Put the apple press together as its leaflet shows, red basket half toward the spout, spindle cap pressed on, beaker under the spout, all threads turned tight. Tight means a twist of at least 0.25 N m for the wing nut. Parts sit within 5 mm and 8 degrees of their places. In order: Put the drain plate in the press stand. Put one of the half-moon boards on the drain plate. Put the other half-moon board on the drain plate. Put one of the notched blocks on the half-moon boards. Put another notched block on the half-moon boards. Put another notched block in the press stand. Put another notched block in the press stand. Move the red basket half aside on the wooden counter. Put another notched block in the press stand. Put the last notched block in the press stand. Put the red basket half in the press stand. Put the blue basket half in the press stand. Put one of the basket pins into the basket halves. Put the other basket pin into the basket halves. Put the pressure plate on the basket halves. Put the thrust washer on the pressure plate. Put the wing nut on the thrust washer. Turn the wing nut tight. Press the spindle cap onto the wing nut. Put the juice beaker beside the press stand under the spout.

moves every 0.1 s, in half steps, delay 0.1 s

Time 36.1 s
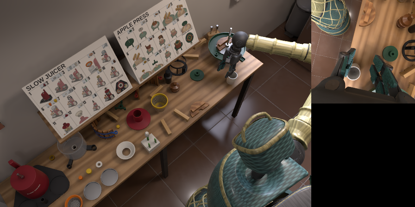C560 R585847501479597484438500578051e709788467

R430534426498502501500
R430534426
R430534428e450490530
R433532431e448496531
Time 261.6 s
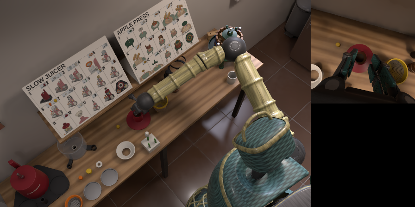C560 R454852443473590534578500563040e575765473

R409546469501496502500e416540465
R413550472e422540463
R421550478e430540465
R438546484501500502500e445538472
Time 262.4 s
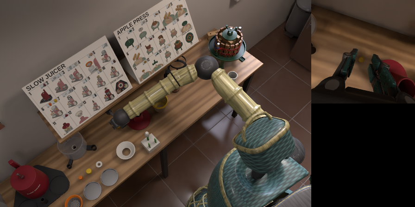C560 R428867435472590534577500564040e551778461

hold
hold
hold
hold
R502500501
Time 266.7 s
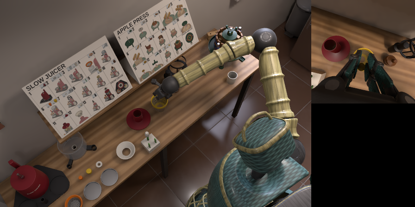C560 R495840469472590534576500565018e626759485

R580470563e602502501
R580470563e601504497
R580472563e600508493
R580470563e597510490
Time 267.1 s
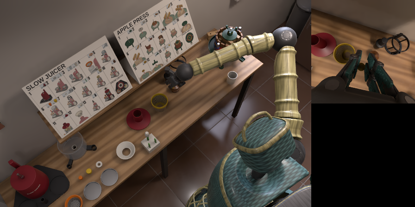C560 R513834483472590534576500565018e649760484

R580470563e594512487
R580470563e589512484
R580470563e588516482
R580472563e584518481
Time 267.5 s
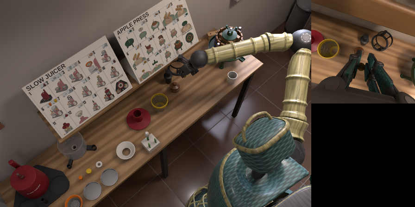C560 R533826499472590534576500565018e670763480

R580472563e579520478
R580470563e575520477
R580470563e570520477
R578470564e564520476
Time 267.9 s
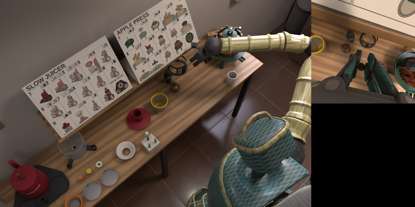C560 R551820513472590534576500565018e687768475

R577472562e560520475
R579470561e554522477
R580470563
R578474566
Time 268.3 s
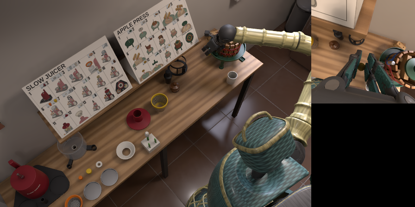C560 R566814525472590534576500565018e699773470

R575476569
R572478574502500499500e529520486
R569482577e524520489
R566488581e515514494
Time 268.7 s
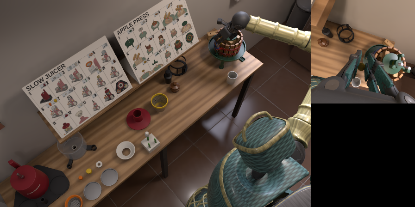C560 R585809543472590533576500565018e706777466

R562492583e506508498
R555496580e501506502
R547498574e495506505
R534500557
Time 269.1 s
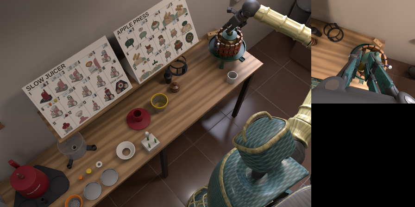C560 R596808559472590533576500565018e706778467

R521500538
R509498518
hold
hold
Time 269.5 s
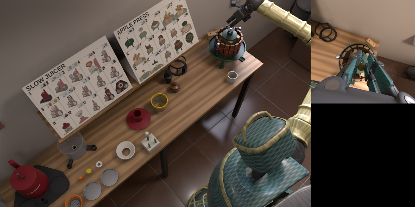C560 R601808566472590534576499565018e706778467

hold
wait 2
R497498497
R495498497
hold
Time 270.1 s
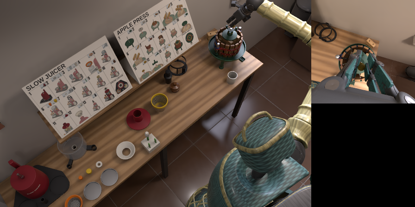C560 R600808566472590534576499565018e706778467

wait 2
R498500499
R498506499
R498510501
R498510501
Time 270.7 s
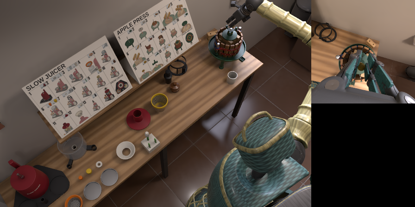C560 R600809566472590534576499565018e705779467

R498508501
R496508499
R496508499
R498508501
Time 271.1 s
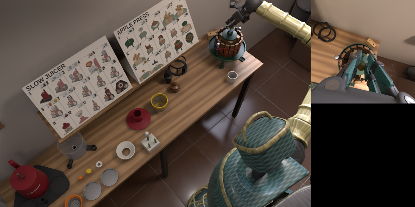C560 R599812566472590534576499565018e705779468

R498508501501500502500
R498510499
R499510498
R499510498
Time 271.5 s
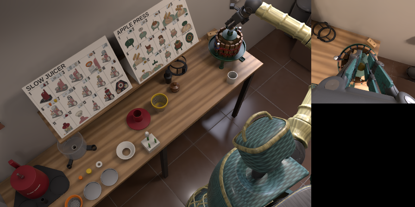C560 R599814566471590534576500565018e706780468

R499510498
R499512498
R499510498
R499512498
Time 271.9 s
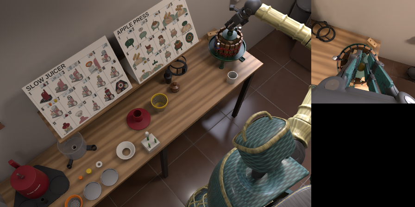C560 R599815567471589534576500565018e706780468

R499514498
R500500500500500500500
R499498498
hold
hold
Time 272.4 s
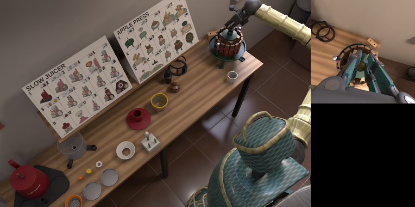C560 R599816567471589535576499565018e706780467

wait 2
R499496498
R499494498
hold
R499492498500500500500
hold
R499492496500500500500
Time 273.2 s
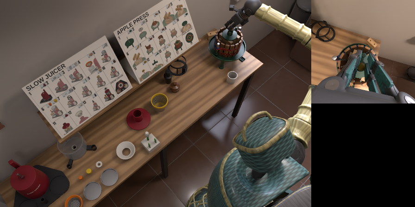C560 R599816567472590534576499565018e706780468

R499498498
hold
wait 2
R499498498500500500510
R499498498500500500509
